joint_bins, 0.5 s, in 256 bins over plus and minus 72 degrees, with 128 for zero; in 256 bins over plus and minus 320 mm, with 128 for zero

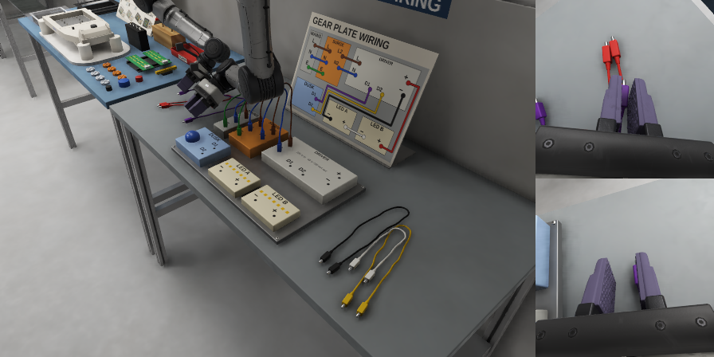R joints 4 4 -73 79 64 -94 72, 25 77 49, -87 8 -49, 9 100 0, 26. L joints 12 41 -80 105 58 -101 23, 78 226 59, -71 28 -65, 59 74 -33, 11. Torso joints 607. Base. Camera -530 -1034 714, 48 62 -62, 78 -62 -1

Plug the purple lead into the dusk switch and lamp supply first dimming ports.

128 122 128 113 130 131 120 70 128 128 128 128 128 128 128 0 128 128 128 128
